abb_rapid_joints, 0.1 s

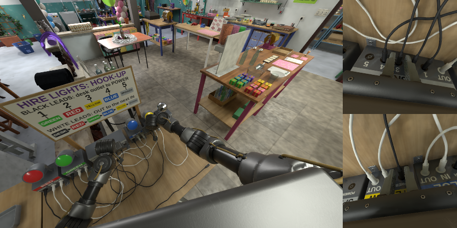R joints 41 -7 -42 54 -40 -65 57, 605 38 49, 31 13 -94, -41 91 -1, 21. L joints 8 13 -22 102 23 -90 24, 500 272 50, 31 14 -94, -42 91 0, 21. Torso joints 935. Base. Camera 126 -17 768, 65 -14 -75, -21 -98 0
T_ROB_R: MoveAbsJ [40.9,-6.8,-42.2,54.0,-40.1,-64.9,57.1], vmax, fine, tool0;
T_ROB_R: g_MoveTo 21.2;
T_ROB_L: MoveAbsJ [7.5,13.0,-22.2,101.8,22.9,-90.2,24.5], vmax, fine, tool0;
T_ROB_L: g_MoveTo 21.3;
Set_torso [934.8];
Set_base [0.0,0.0,0.0];

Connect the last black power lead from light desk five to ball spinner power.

T_ROB_R: MoveAbsJ [40.3,-6.5,-41.3,56.0,-41.4,-66.4,57.8], vmax, fine, tool0;
T_ROB_L: MoveAbsJ [7.5,13.7,-23.0,103.1,23.2,-91.2,25.2], vmax, fine, tool0;
